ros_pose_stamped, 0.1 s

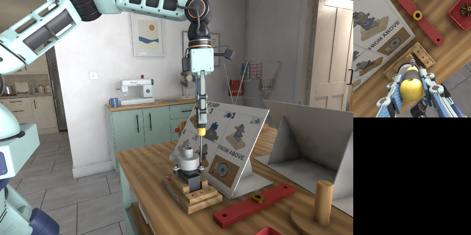R 580 -164 264, 0 0 -100, -40 -92 0, 31. Base. Camera 287 -657 374, 39 90 -20, 91 -40 -4
pose: {position: {x: 0.5800, y: -0.1645, z: 0.2639}, orientation: {x: 0.979, y: -0.206, z: 0.002, w: 0.001}}
gripper: {position: 0.0312}
base: {forward: 0.0000, left: 0.0000, turn_left: 0.000}

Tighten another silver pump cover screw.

pose: {position: {x: 0.5800, y: -0.1645, z: 0.2674}, orientation: {x: 0.981, y: -0.193, z: 0.003, w: -0.002}}
gripper: {position: 0.0223}
